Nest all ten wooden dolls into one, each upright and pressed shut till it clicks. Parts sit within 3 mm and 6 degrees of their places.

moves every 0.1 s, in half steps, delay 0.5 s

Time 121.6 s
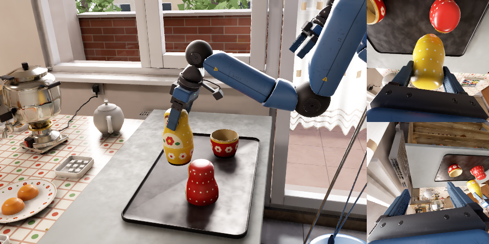C525 R612589593439579500501500400094e679589536 L495611491468594514458500409071e585586462

L566492578
L567498576
L567504574502500502500
L560512569
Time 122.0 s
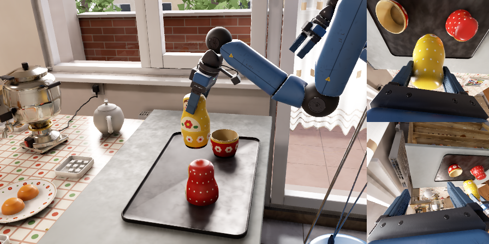C525 R612589593439579500501500400094e678589536 L508606506468593514457499410071e591587465

L552520561
L535526540
L519526521
L508516507
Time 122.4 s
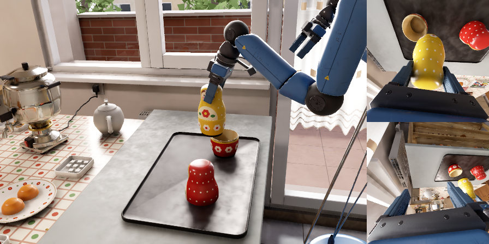C525 R612589593439579500501500400094e678589536 L525605525467593515458500409071e595588467

hold
hold
hold
hold
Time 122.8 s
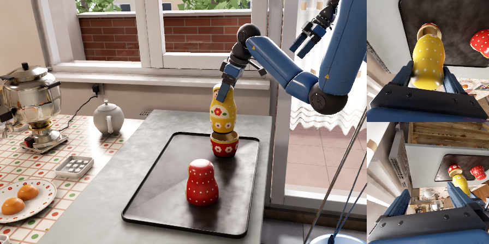C525 R612589593439579499501500400094e678589536 L535610536467593515458500409071e599588469

L502512502
L504530501
L504542499
L502544500
L502548500
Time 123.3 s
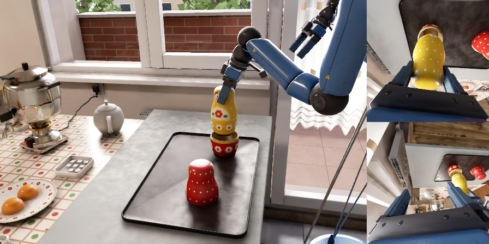C525 R612589593439579500501500400094e678589536 L535612536467593516458500409071e599588468

L500548498
L500544498
L500538500
L500528498
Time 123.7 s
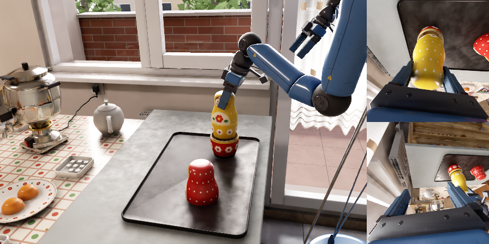C525 R612589593439579499501500400094e678589536 L535618537467593516458500409071e601588466

L498518498500500500510
L498508498
hold
hold
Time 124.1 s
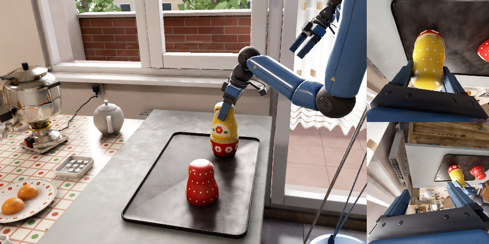C525 R612589593439579499501500400094e678589536 L535629536467593516458500409071e602589464

hold
hold
hold
hold
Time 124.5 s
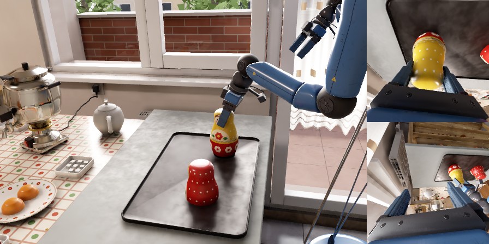C525 R612589593439579500501500400094e678589536 L535634536467593516458500409071e602589464

L502482500
L502460500500500500513
L499436496
L493422487
L482430455
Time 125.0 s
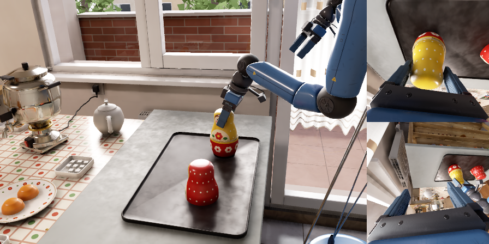C525 R612589593439579499501500400094e678589536 L535634536467593516458500409081e602589464

L472448424
L466472405
L462492398498500498500
L462506398
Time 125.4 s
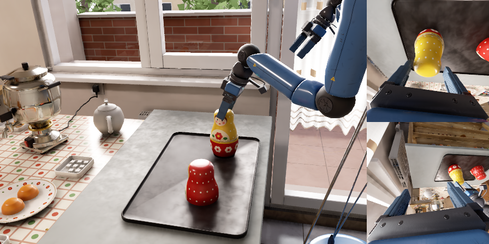C525 R612589593439579499501500400094e678589536 L535623536467593516458500409081e602589464

L462514400
L463522402
L463528404
L463534404498500498500
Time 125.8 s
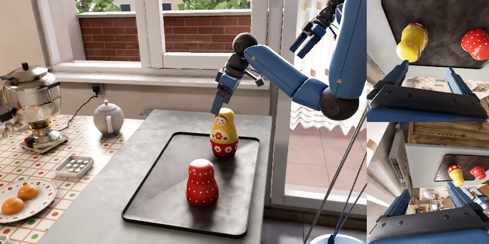C525 R612589593439579499501500400094e678589536 L528614519467593516458501409094e603589461

L466540405
L468548417
L473552430
L482548455
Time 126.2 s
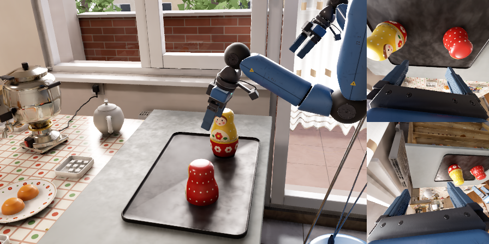C525 R612589593439579499501500400094e678589536 L520617497468593516457500410094e607589457

L493540477
L498522490
hold
L500500500
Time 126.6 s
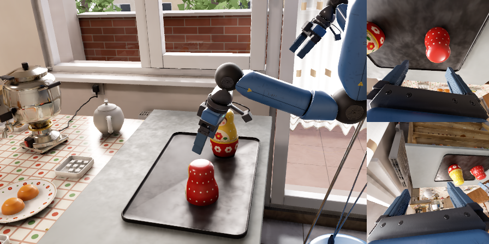C525 R612589593439579499501500400094e678589536 L513625479469594515457501410094e608589456

hold
hold
hold
L500514502
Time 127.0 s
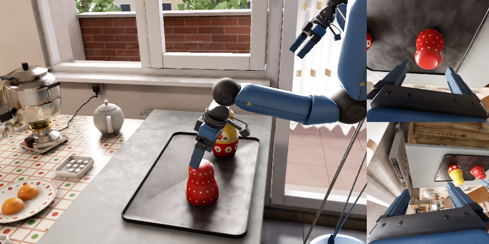C525 R612589593439579499501500400094e678589536 L510634472469594515457500410094e608589456

L500530502
L502544500
L502552500
L500552500
L500544500
L500528500
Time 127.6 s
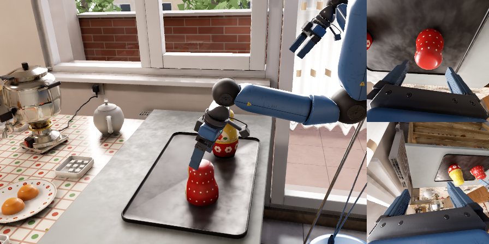C525 R612589593439579500501500400094e678589536 L510635472469594515457500410094e608589456

L500516500
L500506500
hold
L500500500500500500460
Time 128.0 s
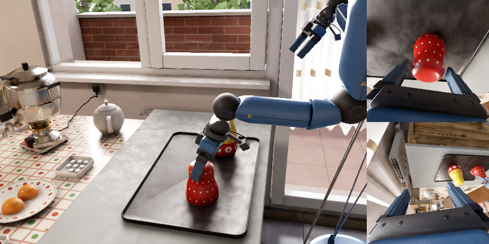C525 R612589593439579499501500400094e678589536 L511646472469594515457500410094e609589456

L500500500500500500460
L500500500500500500460
hold
hold
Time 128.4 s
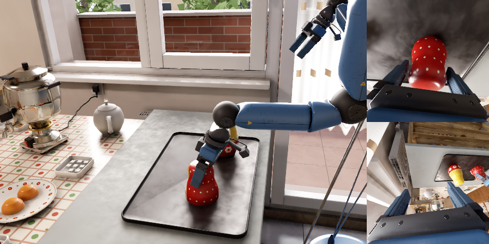C525 R612589593439579500501500400094e678589536 L510650473469594515457500410094e608589456

L500498500500500500460
L500498500500500500490
L500500500500500500490
L500500500500500500490
hold
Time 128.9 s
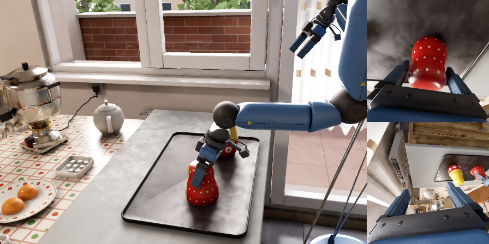C525 R612589593439579499501500400094e678589536 L510651473469594515457500410084e608589456

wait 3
L500482500
L500462500
L503442505
L508426517
L513418534
L519418549
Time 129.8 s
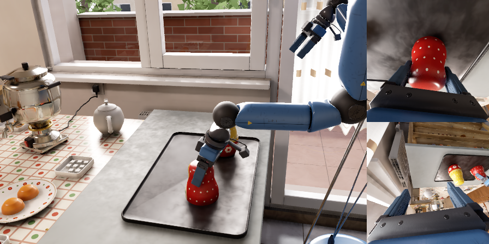C525 R612589593439579500501500400094e678589536 L510651473469594515457500410079e608589456

L521424561
L525428568
L526434574
L527440578
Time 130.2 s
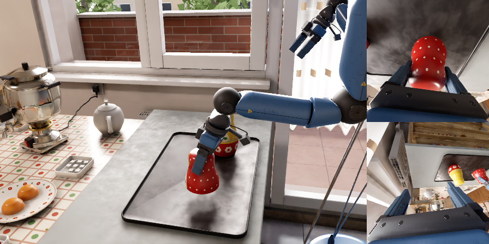C525 R612589593439579500501500400094e678589536 L511638474469594515457500410079e609589456

L530444582
L530448582
L532452583
L531456587
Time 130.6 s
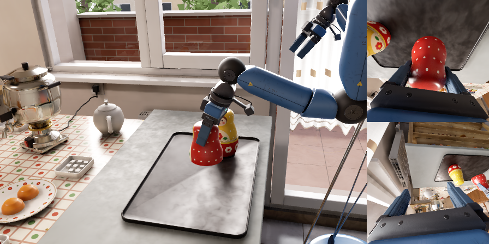C525 R612589593439579500501500400094e679589536 L516621487468594514457499409079e608589456

L531462589
L533468589
L532480585
L528494576
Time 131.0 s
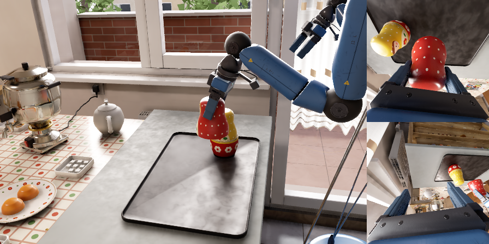C525 R612589593439579500501500400094e678589536 L523609504468594514458499409079e603589459

L519512551
L510522529
L504516509
hold
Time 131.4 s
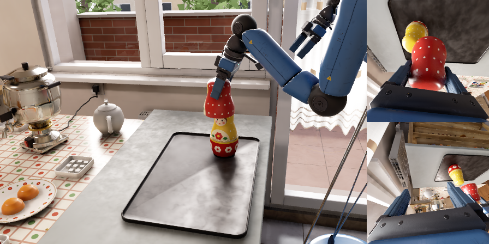C525 R612589593439579500501500400094e678589536 L530600524468594514458499409079e597588468

hold
hold
L500516502
L500534502
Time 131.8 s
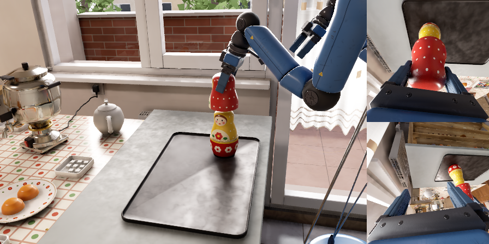C525 R612589593439579499501500400094e678589536 L535602536469594514457500409079e595587473

L500548502
L500558500
L502564498
L500562500
